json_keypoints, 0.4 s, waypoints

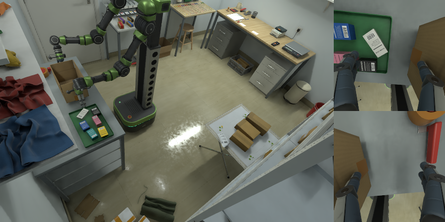R 653 -204 136, 7 -2 -100, 0 -100 2, 126, tips 0 -74 146, 12 74 146, -12 74 147. L 651 227 136, 7 1 -100, 1 -100 -1, 126, tips 0 73 146, 12 -74 147, -12 -74 147. Base. Camera 809 1331 1333, -46 -43 -77, -81 57 16
{"right": {"points": [644.2, -202.3, 255.7, 653.3, -131.1, 134.9, 652.9, -277.2, 137.1], "thumb": [0.0, -73.7, 146.1], "index": [11.5, 74.3, 146.5], "middle": [-11.5, 73.5, 146.5]}, "left": {"points": [641.8, 225.5, 255.2, 651.4, 153.5, 134.9, 650.2, 299.6, 136.2], "thumb": [0.0, 73.1, 145.8], "index": [11.5, -73.9, 146.6], "middle": [-11.5, -73.7, 146.5]}, "base": [0.0, 0.0, 0.000]}

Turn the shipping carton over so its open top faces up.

{"right": {"points": [663.5, -199.1, 223.8, 653.3, -126.3, 104.1, 654.3, -272.4, 104.2], "thumb": [0.0, -93.7, 135.1], "index": [11.5, 73.4, 146.6], "middle": [-11.5, 73.3, 146.8]}, "left": {"points": [661.7, 222.8, 223.2, 651.1, 148.8, 104.2, 651.2, 294.9, 103.1], "thumb": [0.0, 94.1, 134.8], "index": [11.5, -73.3, 147.5]}, "base": [0.5, 0.0, 0.000]}
